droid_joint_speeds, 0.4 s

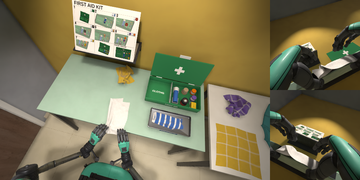R joints 22 32 -74 78 -121 -68 154, 454 -40 2, 88 44 -17, 15 7 99, 57, tips 15 10 125, 21 82 126, 4 82 125, -12 83 122, -27 79 110. L joints 15 32 -63 79 -130 -64 159, 454 58 3, 88 -45 -17, -15 8 -99, 56, tips 15 -11 125, 21 -81 125, 4 -82 125, -12 -82 122, -28 -82 109. Torso joints 270. Base. Camera 271 -148 1019, 48 7 -87, 23 -97 5

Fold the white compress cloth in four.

[0.00, 0.04, 0.00, 0.07, 0.02, 0.05, -0.01, 0.65, 0.000, 0.022, 0.000, 0.000, -0.020, 0.000, 0.000, -0.019, 0.000, 0.000, -0.019, 0.000, -0.001, -0.016, 0.000, -0.02, 0.02, 0.02, 0.06, 0.03, 0.02, -0.04, 0.56, 0.000, -0.012, 0.000, 0.000, 0.016, 0.000, 0.000, 0.016, 0.000, 0.000, 0.016, 0.000, 0.000, 0.017, 0.000, 0.000, 0.000, 0.000, 0.000]
